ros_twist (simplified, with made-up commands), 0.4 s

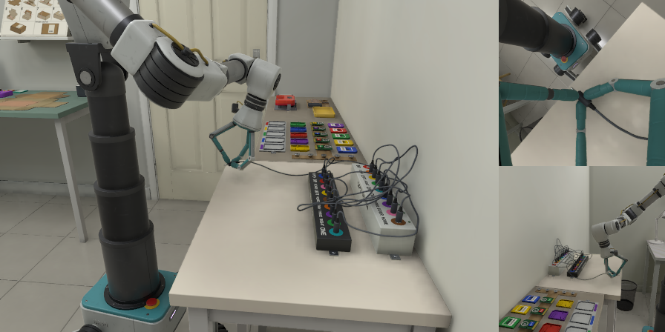R 309 94 21, -34 -12 -93, 89 30 -36, 9, tips 0 -12 165, 10 4 166, -9 4 166. Base. Camera 611 -817 426, -24 90 -38, 97 25 0

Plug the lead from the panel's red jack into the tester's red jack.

twist: {linear: {x: 0.052, y: 0.009, z: 0.168}, angular: {x: 0.09, y: -0.32, z: -0.06}}
gripper: {position: 0.000}
thumb: {thumb_x: 0.000, thumb_y: 0.000, thumb_z: 0.000}
index: {index_x: 0.000, index_y: 0.000, index_z: 0.000}
middle: {middle_x: 0.000, middle_y: 0.000, middle_z: 0.000}
cmd_vel: {linear: {x: 0.000, y: 0.000}, angular: {z: 0.000}}
